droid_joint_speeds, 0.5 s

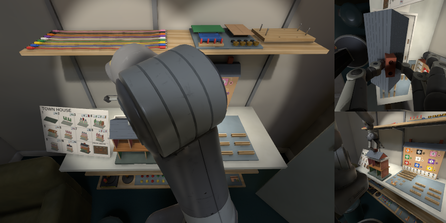R joints -57 14 -46 108 -10 63 9, 555 125 348, 15 -5 -99, 94 -29 16, 17, tips 0 -23 175, 30 94 176, 0 18 178, -30 105 172. Torso joints 777. Base. Camera 18 133 889, 68 -21 -70, -30 -96 0

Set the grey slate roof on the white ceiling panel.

[0.00, 0.01, 0.01, 0.01, 0.01, -0.02, 0.00, 0.98, 0.000, 0.000, 0.000, 0.000, 0.000, 0.000, 0.000, 0.000, 0.000, 0.000, 0.000, 0.000, 0.000, 0.000, 0.000, 0.000]
